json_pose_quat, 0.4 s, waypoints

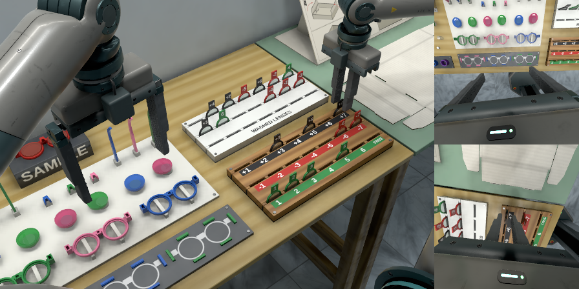R 531 -345 37, 0 0 -100, -99 11 0, 26. L 511 246 264, 0 0 -100, 0 -100 0, 128. Base. Camera 49 437 771, 56 -45 -70, -66 -75 -5
{"right": {"position": [0.531, -0.345, 0.037], "rotation": [0.000, 0.666, -0.746, 0.000], "gripper": 0.026}, "left": {"position": [0.511, 0.246, 0.264], "rotation": [0.001, -1.000, 0.000, 0.001], "gripper": 0.128}, "base": [0.000, 0.000, 0.000]}

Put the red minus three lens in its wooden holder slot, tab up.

{"right": {"position": [0.552, -0.347, 0.087]}, "left": {"rotation": [0.000, -1.000, 0.000, 0.001]}}
